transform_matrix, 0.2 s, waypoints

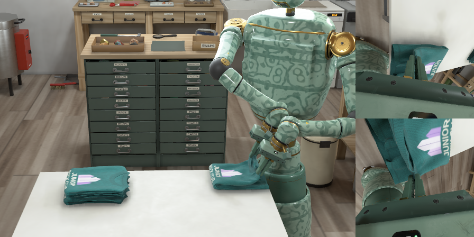R 337 1 856, 23 -35 -91, 49 -76 42, 4. L 449 83 853, 25 -39 -89, 48 -74 46, 4. Base. Camera 2102 740 1803, -78 -49 -38, -53 85 1
right matrix: 0.842 0.486 0.233 0.337 0.539 -0.764 -0.355 0.001 0.005 0.424 -0.906 0.856; gripper: 0.004
left matrix: 0.840 0.483 0.248 0.449 0.542 -0.745 -0.388 0.083 -0.003 0.461 -0.888 0.853; gripper: 0.004
base: 0.000 0.000 0.000

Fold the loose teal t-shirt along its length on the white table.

right matrix: 0.842 0.475 0.255 0.335 0.539 -0.748 -0.387 0.005 0.007 0.464 -0.886 0.848; gripper: 0.002
left matrix: 0.840 0.464 0.281 0.446 0.542 -0.721 -0.431 0.086 0.003 0.514 -0.858 0.846; gripper: 0.001
